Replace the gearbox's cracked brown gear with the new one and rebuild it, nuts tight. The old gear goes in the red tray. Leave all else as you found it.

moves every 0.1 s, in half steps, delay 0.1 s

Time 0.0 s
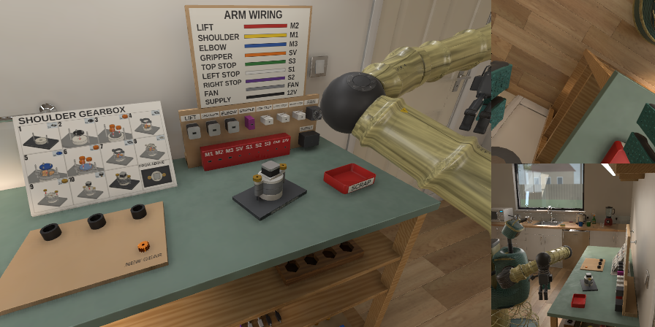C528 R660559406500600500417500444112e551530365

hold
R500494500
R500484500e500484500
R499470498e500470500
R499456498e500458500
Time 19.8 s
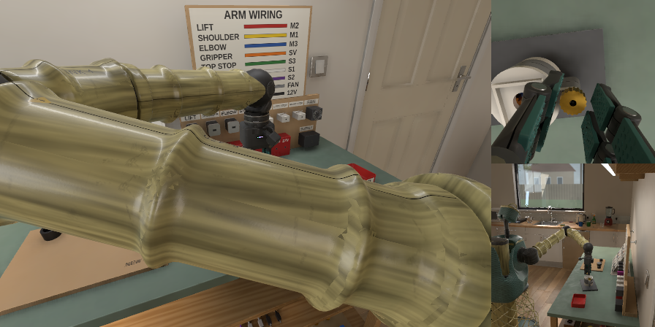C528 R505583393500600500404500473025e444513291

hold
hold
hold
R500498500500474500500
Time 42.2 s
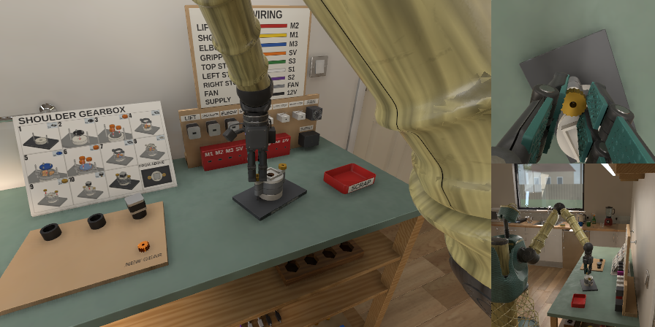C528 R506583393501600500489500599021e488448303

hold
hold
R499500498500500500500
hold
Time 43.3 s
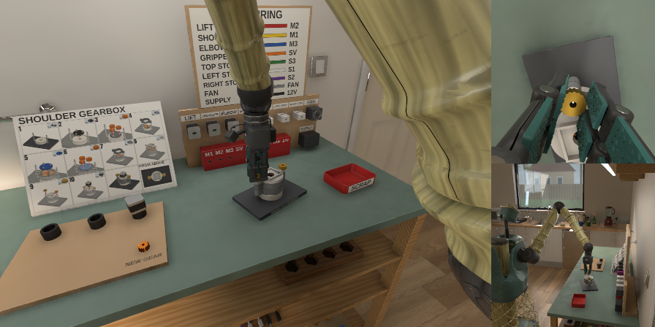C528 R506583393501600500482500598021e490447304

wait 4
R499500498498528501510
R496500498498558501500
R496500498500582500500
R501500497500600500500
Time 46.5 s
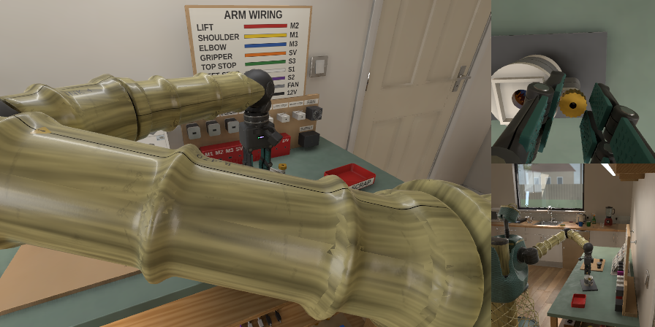C528 R505583393501600500410501455023e442518291

R500498500499398503500
R500498500500396500500
R500498500500396500500
R499498498500396500500
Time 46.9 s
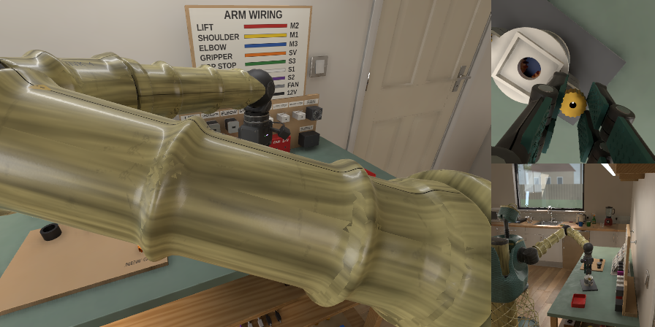C528 R505583393500600500465500406022e445507291

R499498498501396502500
R499498498499396503500
R499498498498394501500
R499498498498396501500
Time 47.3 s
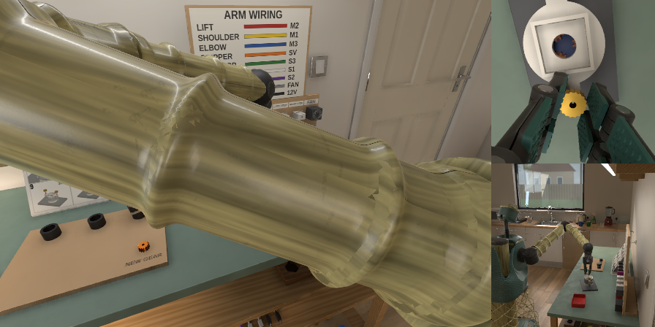C528 R506583393500600500542500409022e450496291

R499498498498396501500
R499498498498392501500
R499498498498390501500
R498498497498390501500
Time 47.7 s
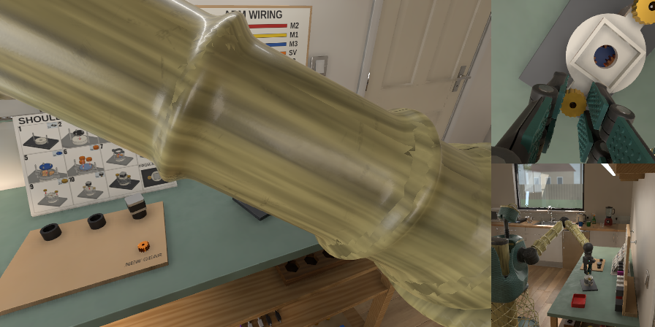C528 R506583393500600500591500458022e455486292

R498498497498390501500
R498498497498392501500
R498500497498390501500
R498500497498390501500
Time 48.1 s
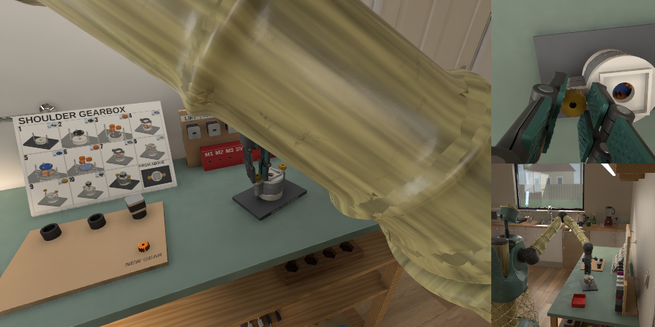C528 R506583393501600500588499547022e466469295

R498500497498390501500
R498500497498390501500
R498498497498394501500
R498498497498410501500
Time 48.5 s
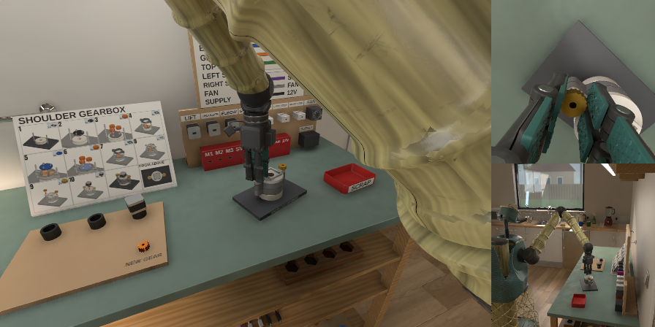C528 R506583393501600501525499597022e480455300

R496498498498434504500
R496498498499464503500
R496498498498488501500
R496498498498498501504
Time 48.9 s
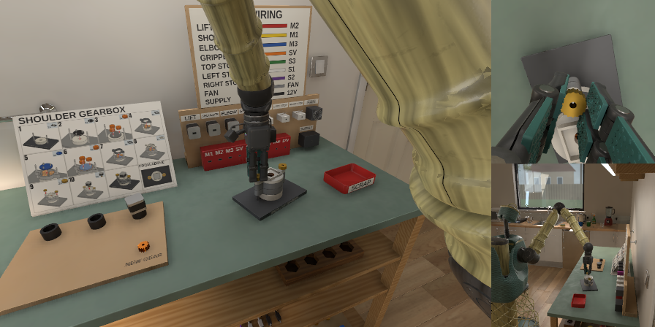C528 R506583393501600500484500599021e487449303

hold
hold
hold
hold
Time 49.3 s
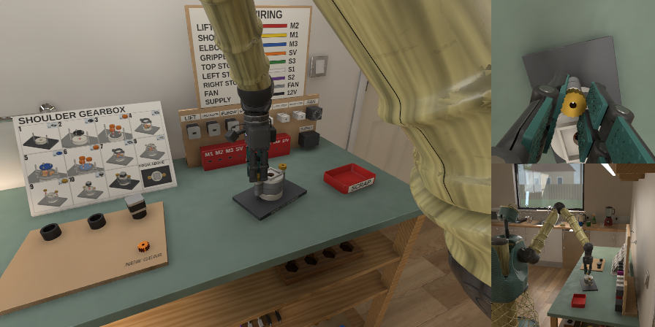C528 R506583393501600500483500599021e487449303

R499500498500500500500
hold
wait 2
R500500500500500500500
hold
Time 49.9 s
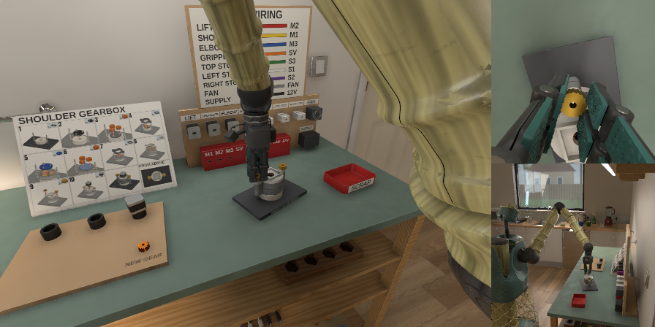C528 R506583393501600500482500598021e487449303

hold
hold
R500500500500500500500
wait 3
R499500498498530501510
R498498497498558501500
R498498497500582500500
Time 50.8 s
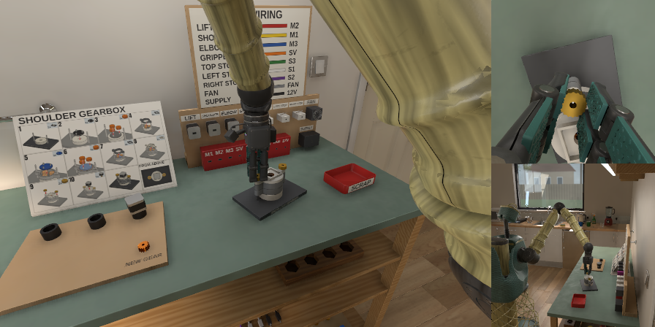C528 R506583393500600499497501600025e483452301

R499500498502600499500
R500500500500608500500
R502500499500610500500e439568481
R502500499500610500500
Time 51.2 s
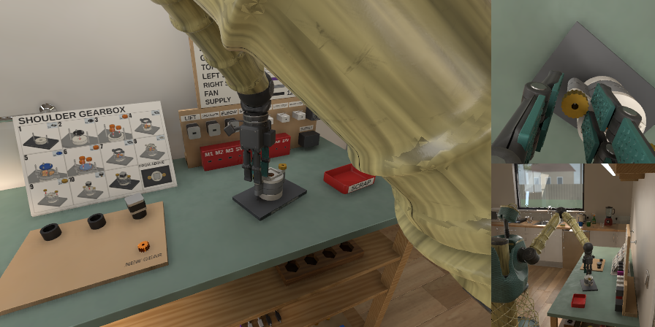C528 R505583393500600500557500582031e471463296

R502500499500608500500
R502500499500608500500
R503500501500610500500
R502500499500610500500
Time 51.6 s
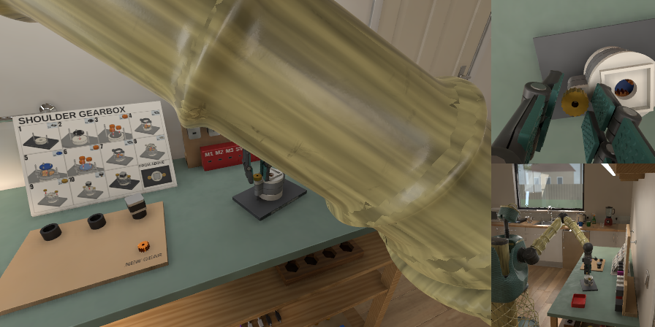C528 R505583392500600500600500503031e457482292

R502500499500610500500
R500500500500606500500
R501500502500604500500
R502498499498604501500
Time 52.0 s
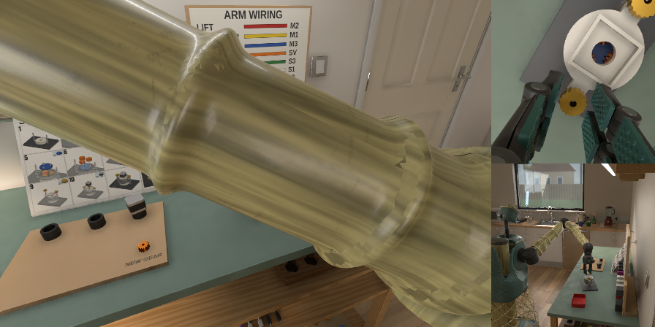C528 R505583393500600500577500436031e451493291

R502498499498604501500
R502500499500604500500
R502500499499606498500
R500500500500604500500
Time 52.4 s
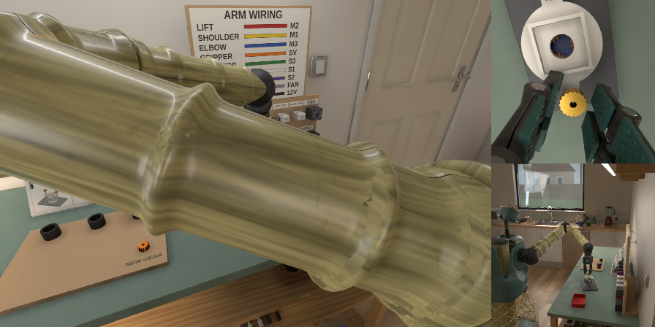C528 R506583393500600500509500400031e446504291

R500500500500604500500
R502500499500604500500
R502498499500604500500
R502500499500594500500
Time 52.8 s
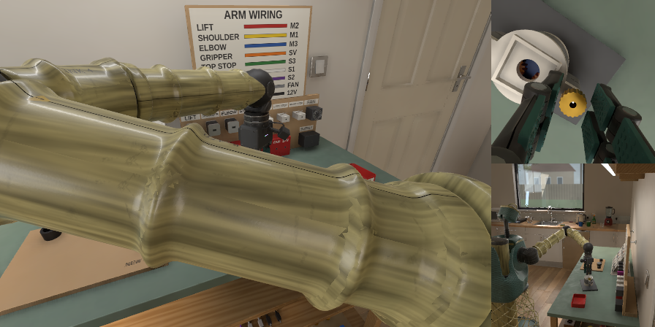C528 R505583393500600500435500424031e443514291

R502500499500576500500
R502498499500538500483
R502498499500488500500
R500498500498444501500
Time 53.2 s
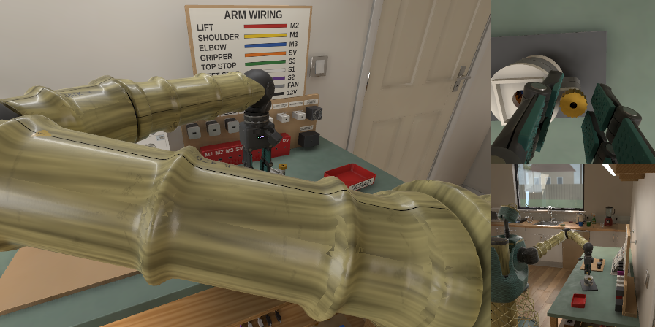C528 R505583393500600500406500466023e442520291

R502500499500416500500e508472502
R502500499500402500500
R500500500500398500500
R500500500500398500500
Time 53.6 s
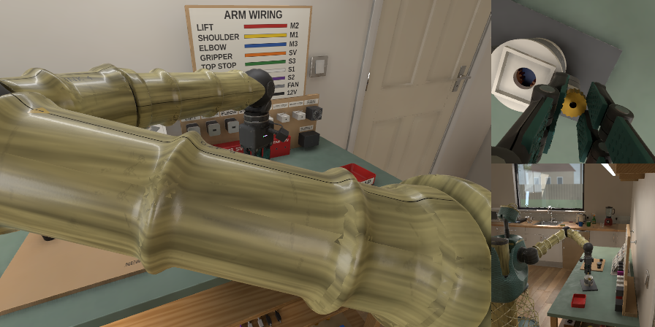C528 R505583393500600500437500422021e443514291

R499500498501398502500
R499500498498398501500
R499500498498398501500
R499500498499398503500
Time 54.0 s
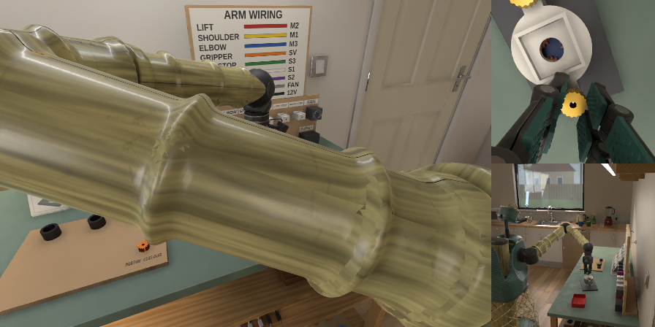C528 R506583393500600500509500400021e446504291

R499500498499398503500
R499500498500398500500
R499500498500398500500
R499500498498398501500
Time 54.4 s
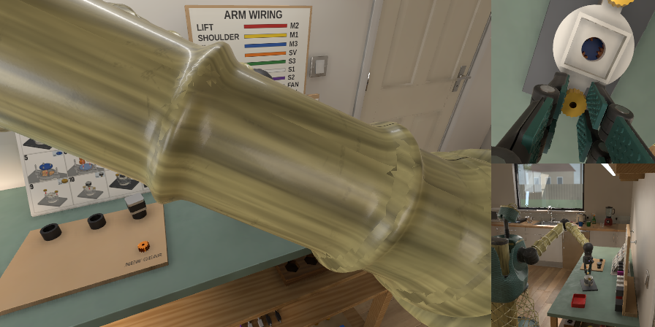C528 R506583393501600500582500443021e453490292

R499500498498398501500
R499500498499398503500
R499500498499398503500
R499498498498400501500
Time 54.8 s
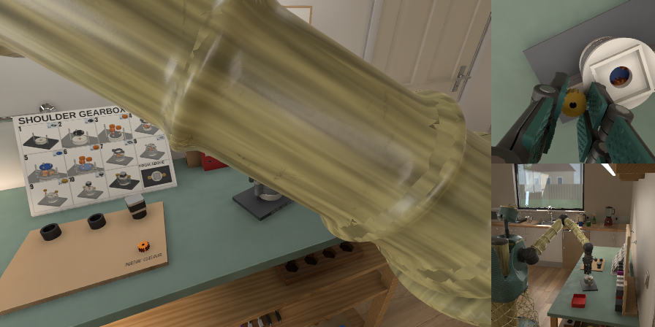C528 R506583393500600500599500516021e461476294

R499498498500398500500
R498498497500398500500
R498496497498398501500
R499496498499410503500
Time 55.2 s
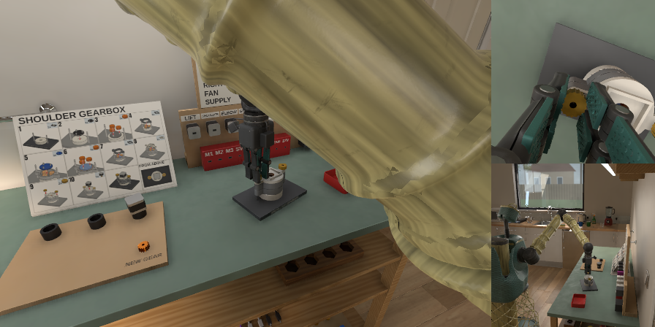C528 R506583393501600500560499580021e471463297

R499496498499428503500
R498498497500452500500
R496498498500478500500
hold
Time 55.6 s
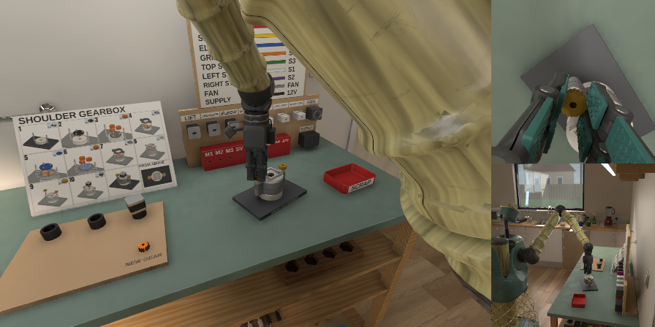C528 R506583393501600500517500599021e478456299

hold
R499478498
R496456498
R489448497500510500500
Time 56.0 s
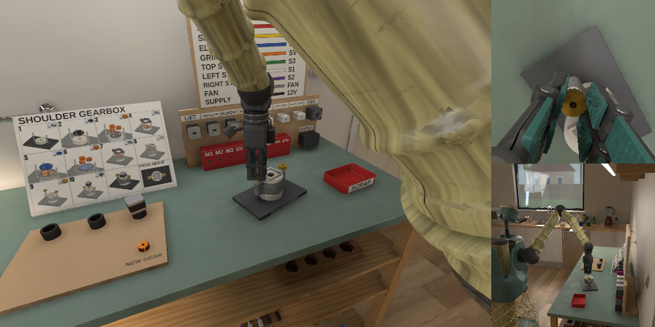C528 R505580393500600500516500599021e479455296

R479456496500522500500
R467474499500548500500
R460492499499574498500
R451500497500586500500
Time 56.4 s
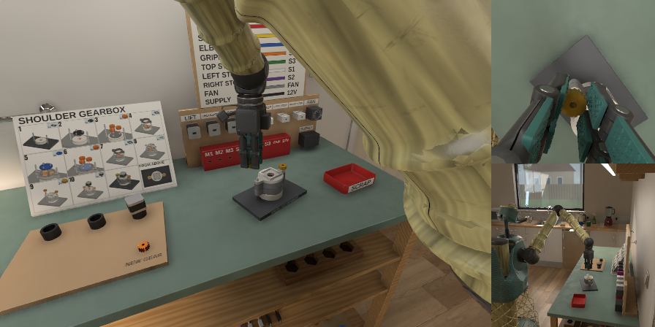C528 R500572392500600500542500591021e471462288

R444500497500586500500
R444498497500586500500
R445498498501586502500
R444500497499586503500
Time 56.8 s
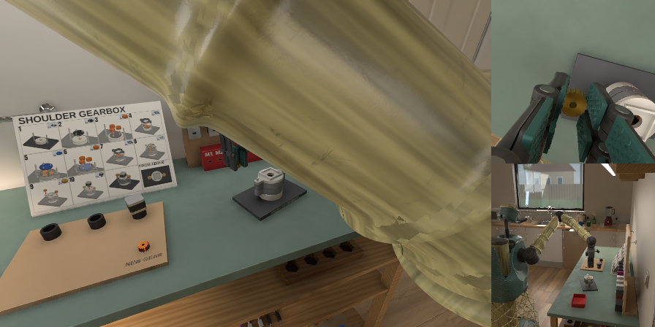C528 R488572392501600500588499547021e459479281

R444500497498588501500
R446500495500588500500
R444500497500586500500
R449500496500586500500
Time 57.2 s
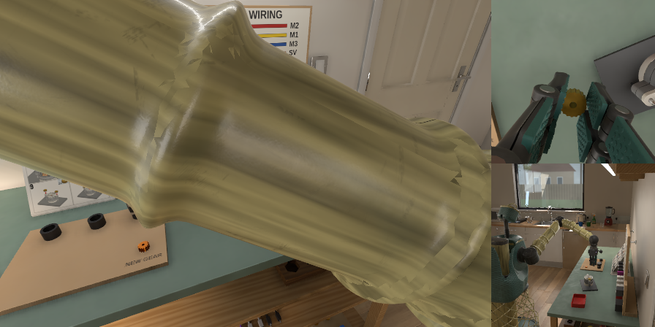C528 R475572391500600500599500483021e451493276

R452506499501582502500
R463522497501560502500
R475540497500536500500
R487564498500516500500
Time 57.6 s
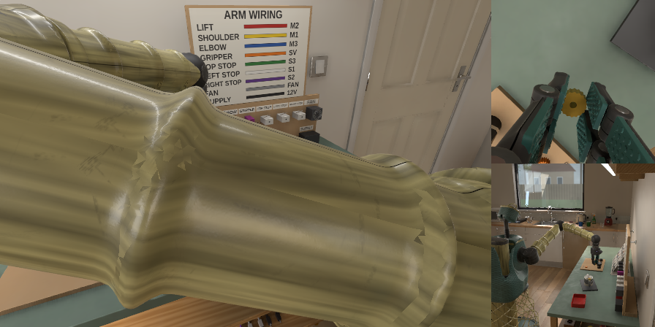C528 R467575391500600500579500439021e447502274

R497582499
R502590499
R502584499501500502500
R502566499
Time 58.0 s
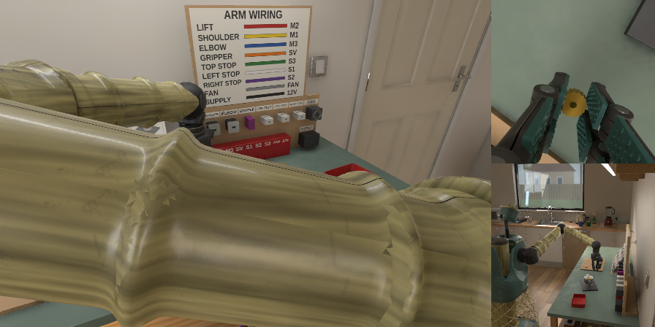C528 R465594391500600500574500433021e444512276

R501546497
R501530497500500500500
R499518498
R500510500
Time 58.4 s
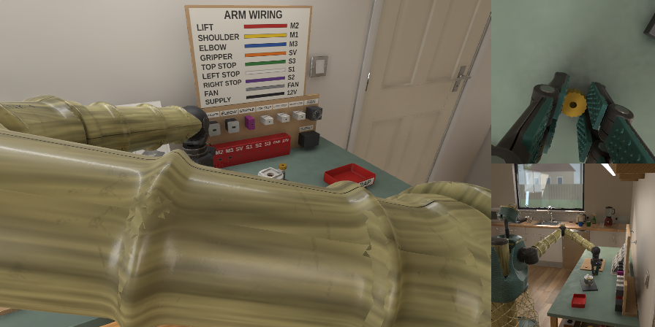C528 R465603390500600500574500433021e443516277

R502506499500500500511
hold
hold
hold
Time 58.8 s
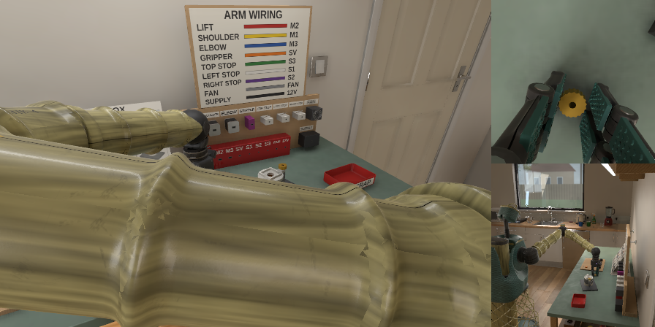C528 R465605390500600500574500433032e442517277

hold
hold
R500484500
R500468500
R502452499
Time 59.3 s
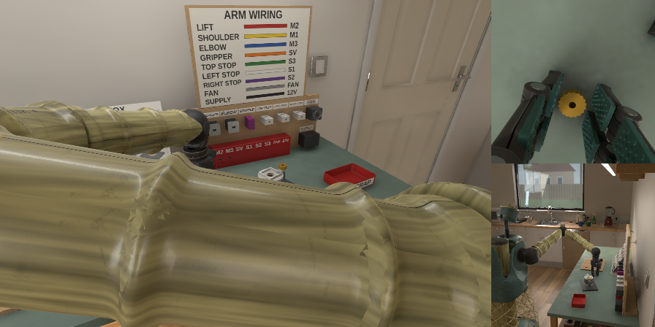C528 R465603391500600500574500433032e443515277

R502440499e508476493
R511420503e510468494
R522410505500502500500
R534424510500512500500
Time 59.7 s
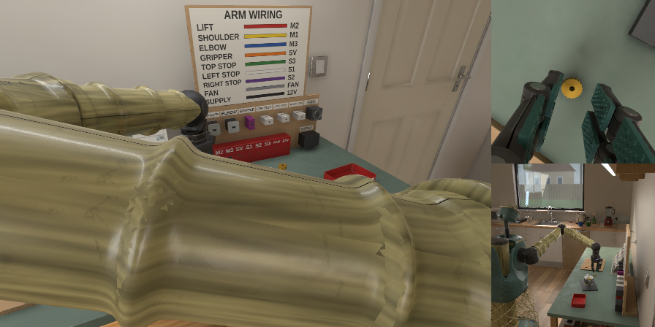C528 R466588391500600500574500433032e445507275

R542448512500526500500
R546472514500552500500
R552484516499574498500
R563490518499582498500
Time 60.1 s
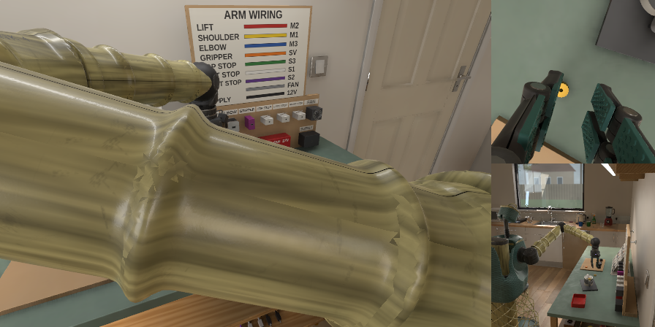C528 R474578393499600501558501418032e446505278

R575494523500584500500
R583498525500586500500
R586500525499586498500
R586500525499586498500
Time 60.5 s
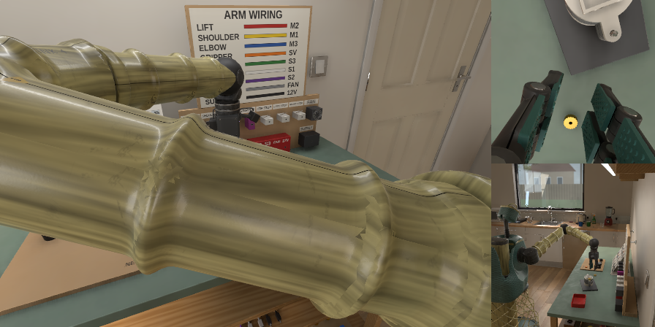C528 R492577399500600500490500401032e444511291

R586500525500586500500e498532569
R586498525500586500500
R587500524499586498500
R583500525499582498500
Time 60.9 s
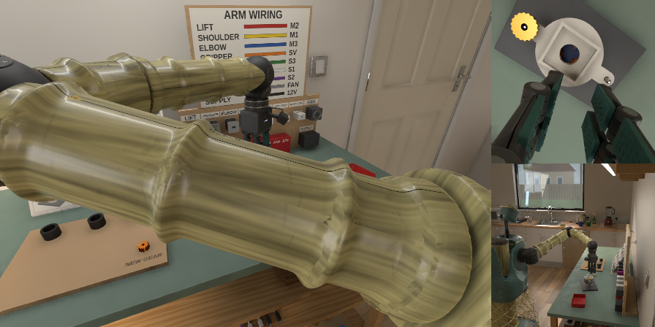C528 R510577404500600500431500428032e445517307

R576500522502576499500
R556502515502556499500
R533506508500534500500
R516508504500516500500
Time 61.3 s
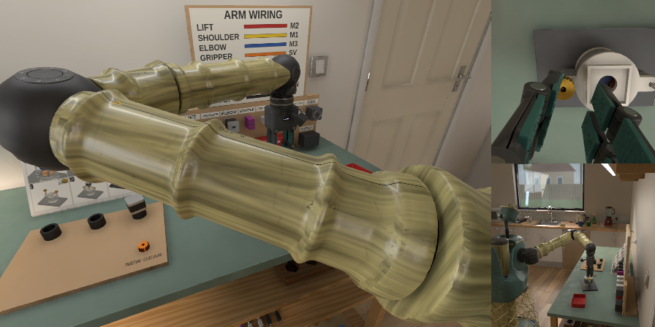C528 R524578409500600500405500469032e447520319

R507508500
hold
hold
hold
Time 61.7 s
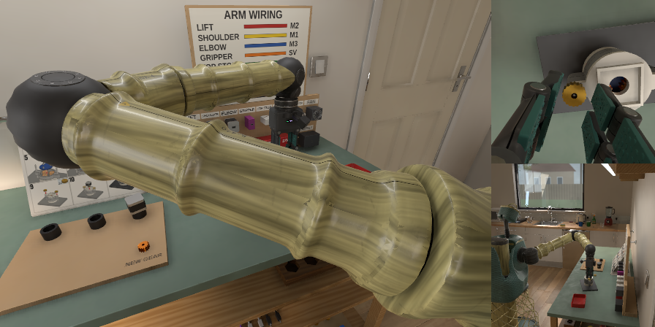C528 R526579409500600500404500473032e447521320

R501512497
R501524497
R499522498
R499512498
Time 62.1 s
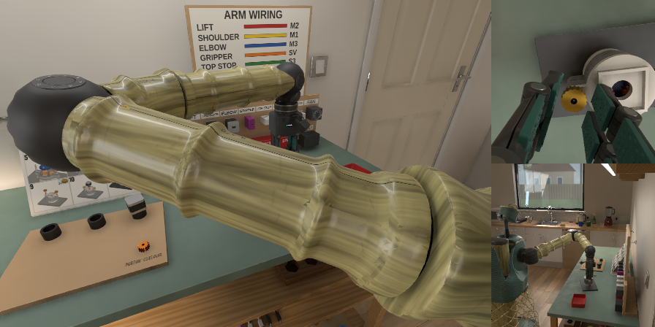C528 R526582409500600500404500473032e447522320

R501506497
hold
hold
R500498500500502500482
hold
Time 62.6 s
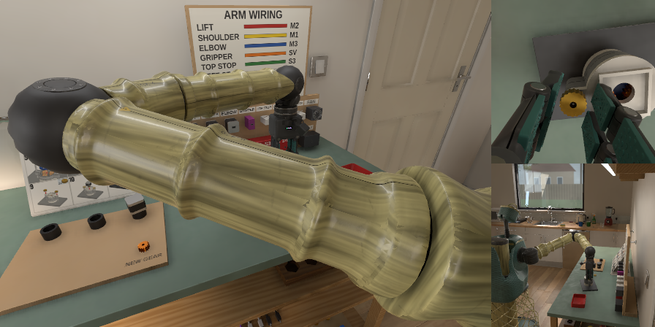C528 R526584409500600500404500473032e446523320

hold
hold
hold
hold
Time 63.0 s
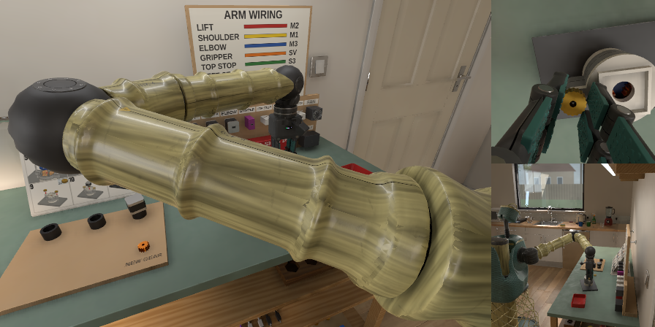C528 R525584409500600500403500474022e446523320

R502498499500474500500
R502498499500446500500
R501498497500422500500
R501498497500404500500
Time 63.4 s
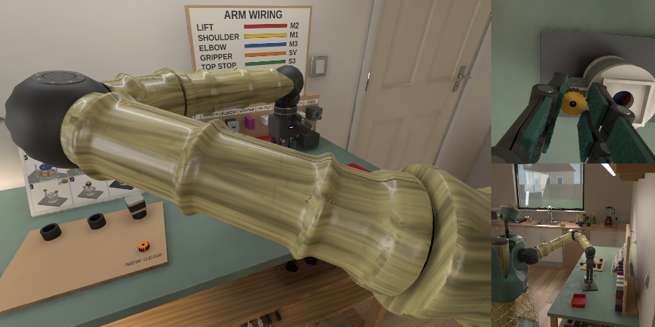C528 R526584409500600500414500449022e447521319

R501498497500396500500
R501498497500396500500
R501498497500396500500
R501500497500396500500
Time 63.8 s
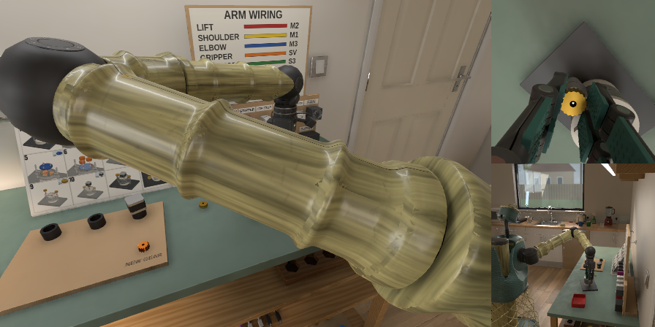C528 R526583409500600500484500401022e449510318

R501500497501396502500
R501500497499394503500
R501500497498394501500
R501500497500396500500
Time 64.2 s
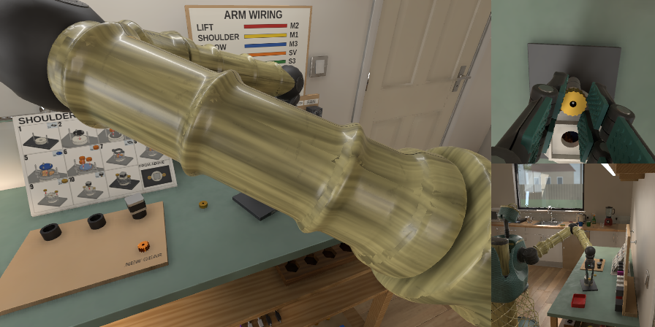C528 R526583409500600500559500420022e453500318

R500500496500396500500
R498500497498396501500
R500500496498396501500
R500500496498392501500
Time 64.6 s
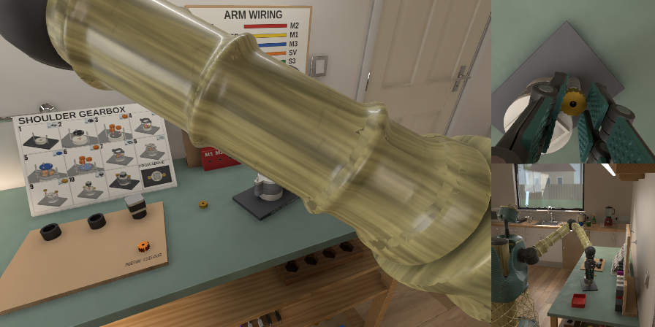C528 R526583409500600500599500485022e458489317

R500500496498390501500
R498500497498390501500
R498500497498390501500
R498500497499390503500e559424509
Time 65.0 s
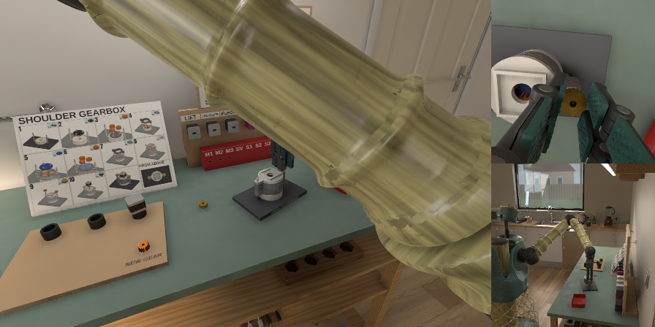C528 R526583409501600500578499563022e467475318

R498500497499390503500
R498500497497390502500
R498500497498400501500e569432514
R498500497498420501500
